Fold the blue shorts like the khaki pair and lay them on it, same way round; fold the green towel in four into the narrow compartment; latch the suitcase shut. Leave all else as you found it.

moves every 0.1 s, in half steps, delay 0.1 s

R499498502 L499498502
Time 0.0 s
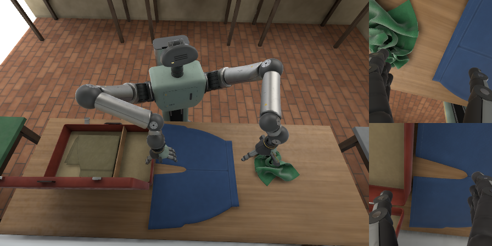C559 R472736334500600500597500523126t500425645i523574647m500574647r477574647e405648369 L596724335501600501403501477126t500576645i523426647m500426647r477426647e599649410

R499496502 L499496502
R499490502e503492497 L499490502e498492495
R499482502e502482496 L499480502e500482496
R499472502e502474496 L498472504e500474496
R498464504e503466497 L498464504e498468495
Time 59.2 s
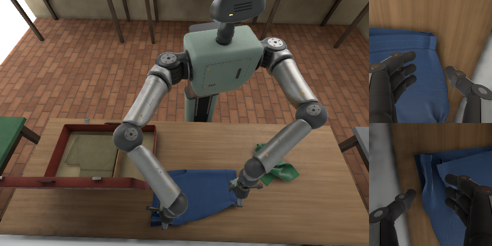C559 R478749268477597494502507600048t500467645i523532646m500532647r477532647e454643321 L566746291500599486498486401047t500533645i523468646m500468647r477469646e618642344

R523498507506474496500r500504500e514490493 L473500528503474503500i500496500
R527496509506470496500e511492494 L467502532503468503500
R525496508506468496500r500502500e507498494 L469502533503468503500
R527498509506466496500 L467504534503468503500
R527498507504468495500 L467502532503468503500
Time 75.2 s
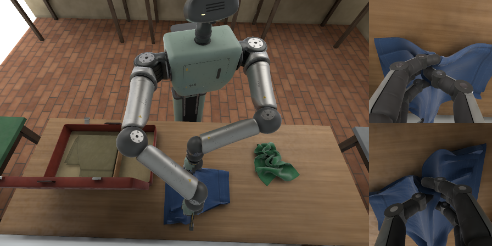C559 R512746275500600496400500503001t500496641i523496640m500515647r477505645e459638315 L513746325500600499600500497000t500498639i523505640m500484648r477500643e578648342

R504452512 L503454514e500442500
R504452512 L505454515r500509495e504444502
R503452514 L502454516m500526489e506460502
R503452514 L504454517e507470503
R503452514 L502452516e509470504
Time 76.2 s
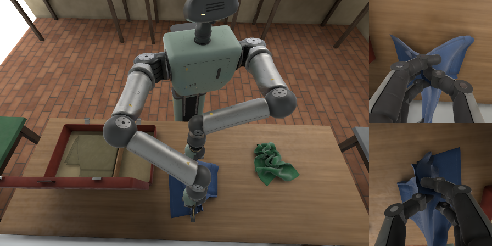C559 R513725281500600496400500503001t500496641i523494640m500515647r477505645e453624317 L514725331500600500600500497000t500497639i523507639m500484648r477500643e580623344

hold
hold
hold
hold
hold
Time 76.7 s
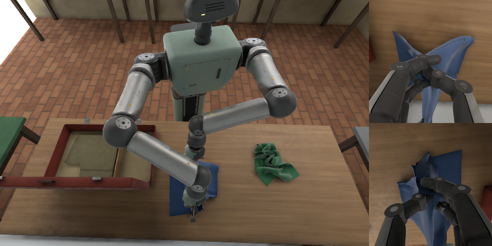C559 R513725281500600497400500503001t500496641i523494640m500515647r477505645e453624317 L514725331500600500600500497000t500497639i523507639m500484648r477500643e580623344

hold
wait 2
R493516501498500504500 L492516503499500502500
R484532502500500506500 L483534504500500504500
R480542502500500506500 L480544502500500504500
R480540501500500506500 L480544502500500504500i500501500
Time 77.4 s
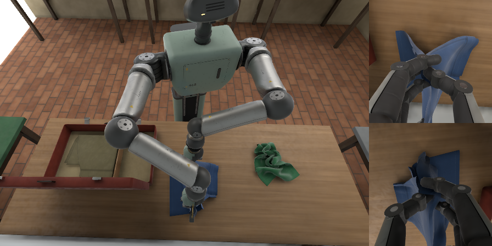C559 R510731281497600496400497503001t500497641i523494640m500515647r477505645e454627317 L511731331498600500600502497000t500497639i523507639m500484648r477500643e578627343

R480542502500500506500 L479542504500500506500
R480540502500500506500 L481542505
R479540504501500507500 L481544505498500504500
R480540502500502506500 L479542504500500506500
R480540502500502506500 L480542502
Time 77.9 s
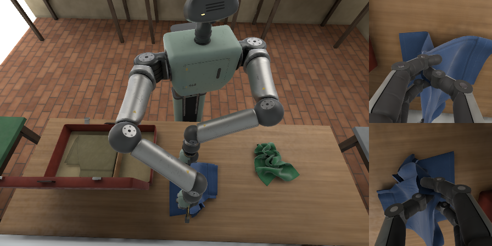C559 R504742281491600497400491503001t500497641i523494640m500515648r477505645e455633316 L505742331494600500600506497000t500497639i523508639m500484648r477500643e574636342

R480540502500500506500 L479544504500500504500
R481540503500500506500t500522486 L479542504500500504500
R480540502500500506500 L481542505498500504500e480532501
R480538502500500506500 L479544504498500506500e480528502
R479538504500500506500 L479542504e485532505
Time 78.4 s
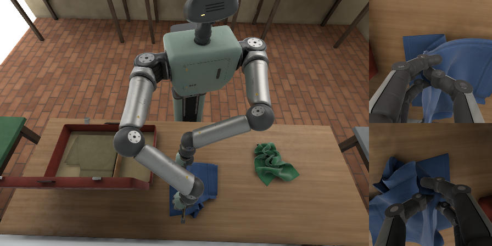C559 R498754281485599497401485503001t500497641i523494640m500516648r477505645e457640315 L499754332491600500600509497000t500497639i523508639m500484648r477500643e569644342

R481538503500500506500i500498499 L479542504500500504500e485540505
R480542502500500506500 L481544505500500504500t500482488e487548505
R480538502500500504500 L481542503500500504500e493554508
R481536503500500504500t500521486i500499500m500476490 L481540505500500504500t500483488r500509495e498556510
R488522504t500510493i500509503m500486494r500497497 L490526504t500495495i500490503m500516493r500498499e497540507
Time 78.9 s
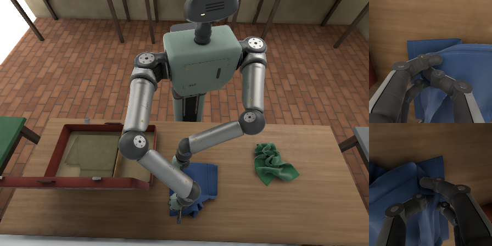C559 R492765281480598497402480503001t500497641i523494640m500516648r477505645e459647315 L493765332487599501599513497000t500497639i523508639m500484648r477501643e566657344

Rt500485502i500522506m500505498r500516501 L497510503t500520504i500475506m500496497r500480503
Rt500468504i500535507m500518499r500527502 L500502504497500501500t500538506i500461507m500482498r500468504
Rt500464504i500531505m500522499r500526502 Lt500540506i500469504m500479498r500470503
Rt500472503i500524502m500518500r500521501 L502500501t500539503i500476502r500477501
Rt500486501i500514500m500508500r500510500 Lt500530500m500492500r500489500
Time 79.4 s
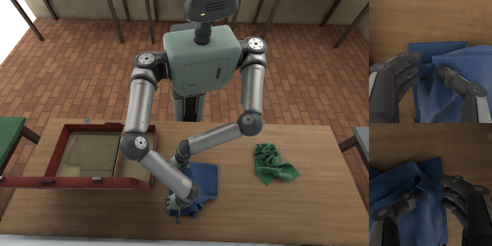C559 R491766281480598497402480503049t500467645i523528647m500534647r477531647e459648315 L492766332486599500599514497047t500531644i523471646m500467646r477469647e566658344

Rt500495500m500502500 Lt500522498
Lt500515498
R501498503499500502500i500501500 Lt500508499
Lt500503500
Lt500499501
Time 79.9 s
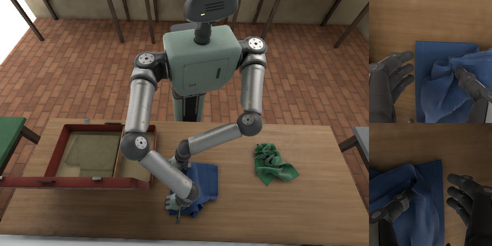C559 R491766281479598497402479503056t500463645i523536647m500536647r477535647e459648315 L492766332486599500599514497068t500550643i523464647m500464646r477465647e566658344

Lt500496501
Lt500494502
Lt500493502
Lt500493501
Lt500493501
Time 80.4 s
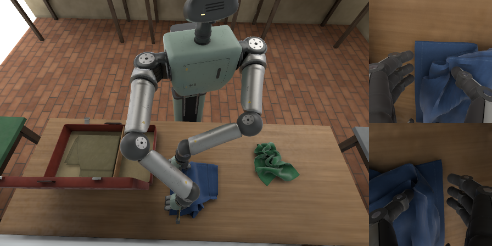C559 R491766281479598497402479503056t500463645i523536647m500536647r477535647e459648315 L493766332486599500599514497062t500544645i523464647m500464646r477465647e566658344

Lt500494500
Lt500495500
Lt500496500
Lt500497500
hold
hold
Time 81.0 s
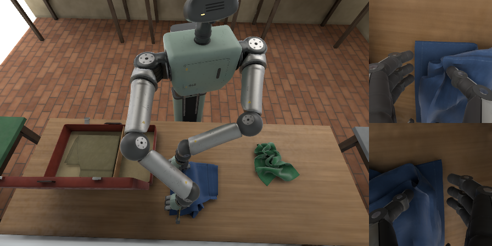C559 R491766281479598497402479503056t500463645i523536647m500536647r477535647e459648315 L493766332486599500599514497054t500536645i523464647m500464646r477465647e566658344

hold
R507470503502500496500 L507472503501500498500
R515442506500500494500 L514444503500500496500t500501500
R526436511500500494500 L524438503500500496500
R538448518500500494500 L536446506500500496500t500502500
R551460519500500494500 L550458505500500496500
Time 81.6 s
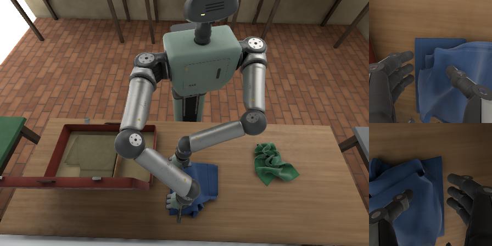C559 R495755283483599497401483503056t500462645i523536647m500536647r477535647e456640315 L496756332489599500599511497054t500536645i523464647m500464646r477465647e571651343

R559468520500500494500 L559468503500500496500e545470495
R563480521502500494500 L563478504500500496500e543472496
R564486522501500492500 L565484505500500496500
R563492521501500492500 L563492504502500496500
R564496522500500494500 L565498505500500494500
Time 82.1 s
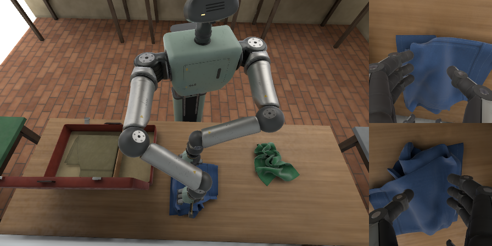C559 R511749288490599498401490503056t500462645i523536647m500536647r477535647e462639315 L512749333493600500600507497055t500537645i523464647m500464646r477465647e584645342

R564502522500500494500 L566502503500500494500
R567504521501500492500 L566504503500500496500
R565506520501500492500 L565506505500500496500
R565508520500500494500 L566508503500500496500
R564510517500500494500 L566512503500500496500e540494508
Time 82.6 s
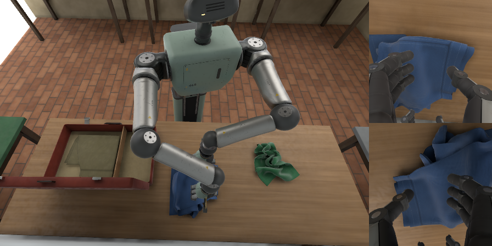C559 R529751293496600499400496503056t500462645i523536647m500536647r477535647e472643315 L530750334497600500600503497055t500537645i523464647m500464646r477465647e597644344

R558512517500500494500 L559512503500500496500e534496507
R537506511 L536506502
L513500501501500498500
R499498502501500498500 L499498502
hold
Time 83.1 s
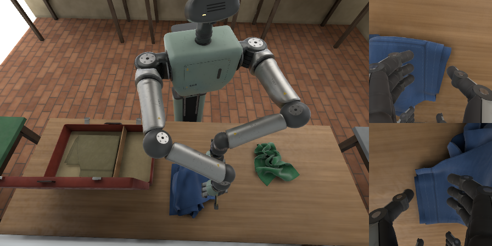C559 R539753296499600500400499503056t500462645i523536647m500536647r477535647e478645316 L541753334500600500600500497055t500537645i523464647m500464646r477465647e602643345

hold
hold
R499498502 L500498500
hold
L497498501
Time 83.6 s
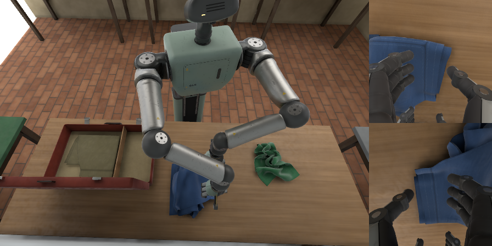C559 R539753296500600500400500503056t500462645i523536647m500536647r477535647e477645316 L540753333500600500600500497055t500537645i523464647m500464646r477465647e602643345

hold
hold
hold
R501512507501500503500t500497500i500504500m500503500r500504500 L503512503499500502500t500504500i500497500m500497500r500497500
R506526511t500493500i500507500m500507500r500507500 L507526503498500504500t500507500i500493500m500494500r500493500
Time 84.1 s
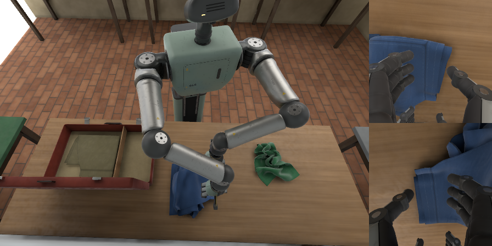C559 R539753295500600500400500503056t500462645i523536647m500536647r477536647e477645316 L540753333500600500600500497055t500537645i523464647m500464646r477465647e602643345

R507532514502500505500t500491500i500509500m500509500r500510500 L511532505496500505500t500510500i500490500m500490500r500490500
R508530512502500505500t500492500i500507500 L511532505496500505500m500492500
R508530512502500505500 L511530505496500505500
R507528514503500503500 L509530504498500506500
R505528513503500503500 L509530504498500506500
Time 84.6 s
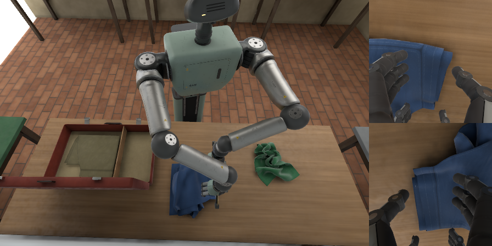C559 R541762298495600503400495503073t500454645i523545647m500545647r477545647e484651318 L542761334496600497600504497074t500546645i523455647m500455647r477455647e606649347

R506528511503500503500 L507530503497500503500
R503524508501500503500 L504524502497500503500
R500518504 L502518501
R499514502 L499514502500500500500
R499514502 L499514502e488506497
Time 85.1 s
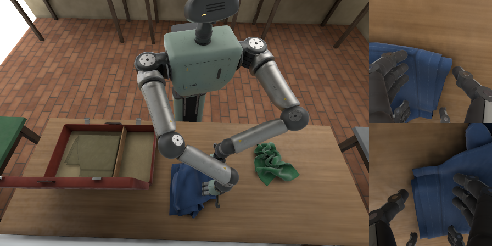C559 R542769300493600504400493503074t500453645i523545647m500545647r477546647e489656320 L544769334493600496600507497075t500547645i523454647m500454646r477455647e609655349

R497514503 L499516502
R497514503 L499514502
L499508502
hold
hold
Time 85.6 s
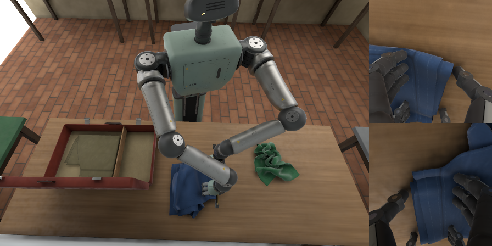C559 R542771300494600504400494502074t500453644i523546647m500545647r477546647e489658321 L544771334493600496600506497075t500547645i523454647m500454646r477455647e608656348

hold
Rt500502501i500497500m500497500r500497500 L497504501t500497500i500503500m500503500r500503500
R495504502t500507500 L496502500t500495500i500502500r500502500
R490504503t500518499i500491500m500491500r500491500 L494502500t500483499i500508500m500508500r500508500
Rt500524497i500489499m500489499r500489499 L492502499t500477497i500511499m500511499r500511499
